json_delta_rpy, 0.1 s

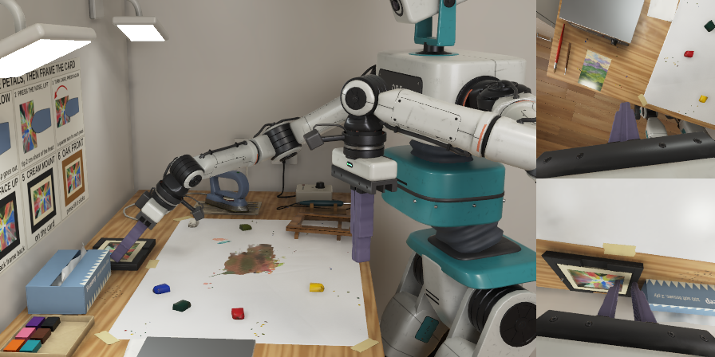R 712 -278 33, 61 -20 -77, 34 94 3, 26. L 360 330 208, 0 0 -100, 12 -99 0, 0. Base. Camera 803 1374 617, -26 -94 -24, -96 27 -1

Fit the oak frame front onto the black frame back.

{"right": {"position": {"x": -0.2, "y": -0.1, "z": 4.6}}}
